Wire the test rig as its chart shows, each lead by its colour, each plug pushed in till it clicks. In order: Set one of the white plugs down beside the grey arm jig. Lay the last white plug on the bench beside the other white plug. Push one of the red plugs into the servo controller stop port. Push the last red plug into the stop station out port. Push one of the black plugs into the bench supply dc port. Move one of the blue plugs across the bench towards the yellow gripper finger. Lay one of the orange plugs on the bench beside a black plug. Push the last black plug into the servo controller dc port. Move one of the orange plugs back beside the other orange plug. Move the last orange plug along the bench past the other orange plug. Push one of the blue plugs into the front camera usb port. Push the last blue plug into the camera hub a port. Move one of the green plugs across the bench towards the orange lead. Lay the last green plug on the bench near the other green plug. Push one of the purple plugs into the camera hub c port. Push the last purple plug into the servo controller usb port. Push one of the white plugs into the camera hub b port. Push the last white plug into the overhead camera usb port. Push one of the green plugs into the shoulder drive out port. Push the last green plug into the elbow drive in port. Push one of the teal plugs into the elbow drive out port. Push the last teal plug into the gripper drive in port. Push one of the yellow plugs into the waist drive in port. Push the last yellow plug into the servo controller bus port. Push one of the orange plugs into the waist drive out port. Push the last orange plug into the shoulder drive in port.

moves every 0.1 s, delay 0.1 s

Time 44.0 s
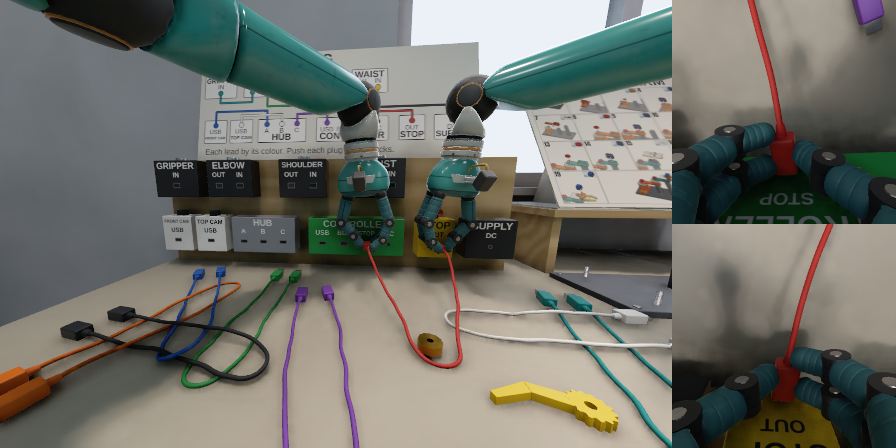C509 R543525351491599509401492490007t500488645i512512646m488513647e604460298 L509526355509599507403507525009t500513645i512486646m488488646e453463296 E491509

R501501513 L502501512t500473485i500521490m500521490
R500502502500500500500 L500502502500500500500
R500501502 L500501502500500500500
hold
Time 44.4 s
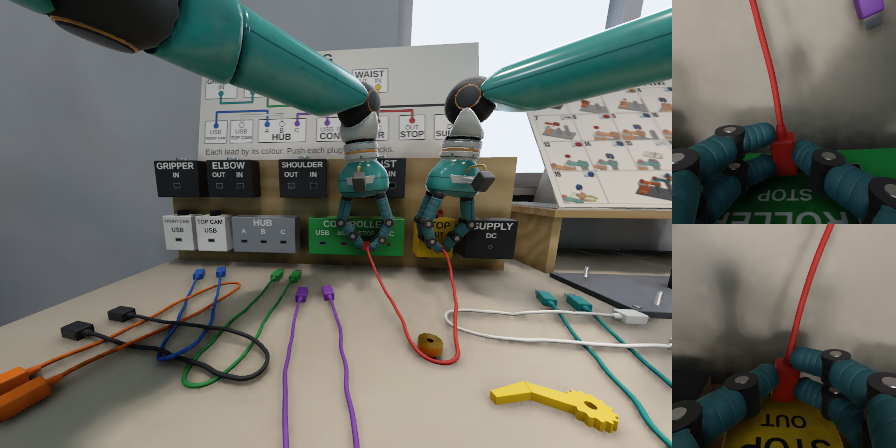C509 R543525352492599509401492490007t500488645i512512646m488513647e603460298 L509526355509599507403507525009t500513645i512486646m488488646e454464296 E491509

hold
hold
hold
R500501502501500501500t500525486 L501500502501500499500t500476487i500519492m500519491
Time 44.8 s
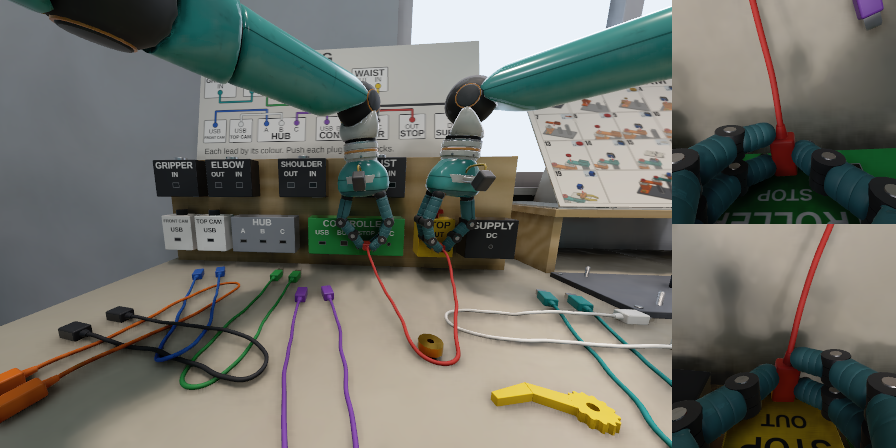C509 R543525352492599509401493490007t500488645i512512646m488513647e603460298 L509526355509599507403507525009t500513645i512486646m488488646e454464296 E491509

R500500501t500521489i500484493m500481491 L500498501t500488495i500509497m500509497
R499493494t500508496i500494498m500492496 L499491494t500501500i500499500m500499500
R497485487t500495500i500504500m500502499 L497481487t500502500i500498500m500498500
R489480483500497499500t500492501i500506501m500505500 L490468485501499500500t500503500i500496500m500498499
